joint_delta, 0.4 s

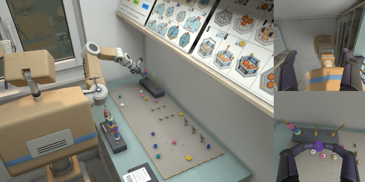R joints 121 4 116 96 19 11 -28, 354 -709 160, 5 -64 -76, -100 -8 0, 23, tips 0 -22 130, 0 18 131. L joints 157 -8 -144 77 -35 76 -88, 398 98 320, 0 0 -100, 0 -100 0, 126, tips 0 75 146, 0 -74 147. Torso joints 473. Base. Camera -953 -87 1001, 77 -32 -56, -42 -91 -5

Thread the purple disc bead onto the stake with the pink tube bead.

R488550512309532584478486t500502500i500497499 L500500501501500499501500 B500500500
